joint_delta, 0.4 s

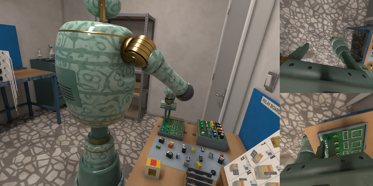R joints 50 29 -73 76 83 -91 52, 467 -188 46, 1 0 -100, 35 -94 0, 12. L joints 106 80 -82 107 155 -141 84, 365 436 439, 0 -1 -100, 0 -100 1, 110. Torso joints 464. Base. Camera -448 -634 554, 74 59 -32, 64 -77 7

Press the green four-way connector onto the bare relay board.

R494491500481490514486488 L500498500499499500500500 B500500500
